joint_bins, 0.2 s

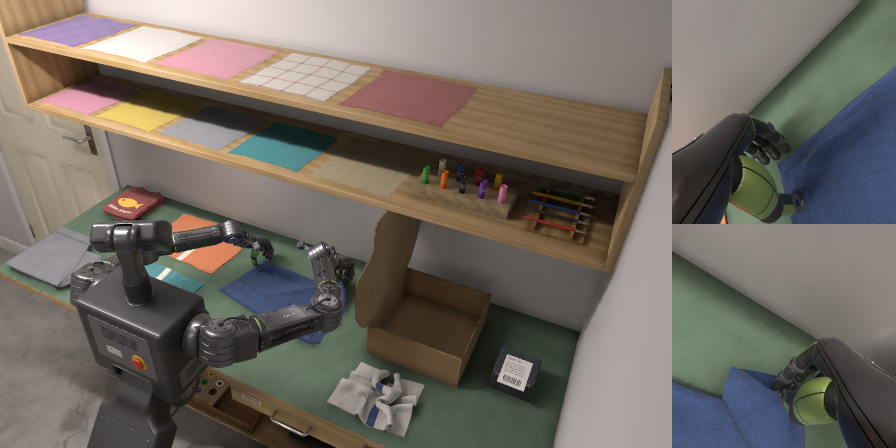R joints 76 31 -82 67 46 -61 57, 680 -226 48, 4 -2 -100, 98 -21 4, 0, tips 12 52 119, 21 56 126, 4 59 127, -13 50 121, -28 52 109. L joints 69 21 -73 69 45 -58 40, 656 78 35, 5 -3 -100, -98 21 -5, 46, tips 14 -16 124, 21 -77 125, 4 -77 126, -13 -78 122, -27 -80 109. Torso joints 392. Base. Camera -697 -920 1384, 73 37 -58, 46 -89 0

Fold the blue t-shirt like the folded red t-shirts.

128 128 128 128 128 128 128 0 128 128 128 128 128 128 128 128 128 128 128 128 128 128 128 128 128 128 129 128 128 129 123 128 128 128 128 128 128 128 128 128 128 128 128 128 128 128 128 128 128 128
